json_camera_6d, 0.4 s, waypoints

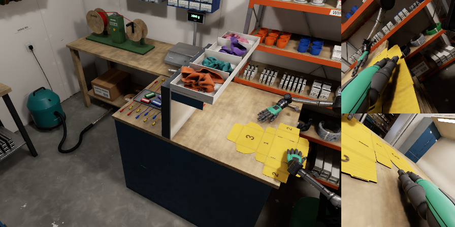R 699 66 1772, -33 84 43, -79 0 -62, 30, tips 56 104 74, 27 144 97, 4 153 102, -17 141 103, -40 123 85. L 725 315 1459, 14 57 81, -47 76 -45, 30, tips 56 -104 75, 27 -144 96, 4 -153 102, -18 -145 98, -40 -123 85. Base. Camera 1982, 1 -78 -63
{"right": {"position": [0.699, 0.066, 1.772], "rotation": [0.519, 0.544, -0.659, -0.787, 0.004, -0.617], "gripper": 0.030, "thumb": [0.056, 0.104, 0.074], "index": [0.027, 0.144, 0.097], "middle": [0.004, 0.153, 0.102], "ring": [-0.017, 0.141, 0.103], "little": [-0.040, 0.123, 0.085]}, "left": {"position": [0.725, 0.315, 1.459], "rotation": [0.872, 0.316, -0.373, -0.469, 0.758, -0.453], "gripper": 0.030, "thumb": [0.056, -0.104, 0.075], "index": [0.027, -0.144, 0.096], "middle": [0.004, -0.153, 0.102], "ring": [-0.018, -0.145, 0.098], "little": [-0.040, -0.123, 0.085]}, "base": [0.000, 0.000, 0.000]}

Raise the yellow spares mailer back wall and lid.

{"right": {"position": [0.696, 0.072, 1.773], "rotation": [0.528, 0.546, -0.651, -0.776, -0.002, -0.631], "gripper": 0.030, "thumb": [0.056, 0.104, 0.075], "index": [0.027, 0.143, 0.097], "middle": [0.004, 0.153, 0.103], "ring": [-0.018, 0.144, 0.099], "little": [-0.040, 0.123, 0.085]}, "left": {"position": [0.725, 0.320, 1.462], "rotation": [0.874, 0.313, -0.371, -0.465, 0.760, -0.454], "gripper": 0.030, "thumb": [0.056, -0.104, 0.074], "index": [0.027, -0.143, 0.097], "middle": [0.004, -0.153, 0.103], "ring": [-0.018, -0.144, 0.098], "little": [-0.039, -0.123, 0.085]}, "base": [0.000, 0.000, 0.000]}
